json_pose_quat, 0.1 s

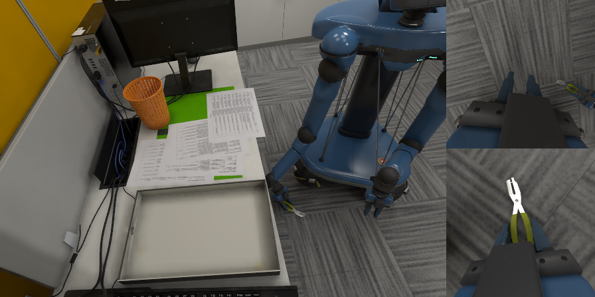R 342 -293 20, 18 50 -85, 94 -33 0, 45. L 428 72 305, 29 0 -96, 0 -100 0, 30. Base. Camera 1078 -283 1436, -58 -29 -76, -32 94 -11
{"right": {"position": [0.342, -0.293, 0.020], "rotation": [0.157, -0.784, -0.556, -0.225], "gripper": 0.045}, "left": {"position": [0.428, 0.072, 0.305], "rotation": [0.000, 0.989, -0.002, 0.149], "gripper": 0.030}, "base": [0.000, 0.000, 0.000]}

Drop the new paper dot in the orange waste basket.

{"right": {"position": [0.342, -0.293, 0.021], "rotation": [0.158, -0.784, -0.557, -0.224], "gripper": 0.035}}
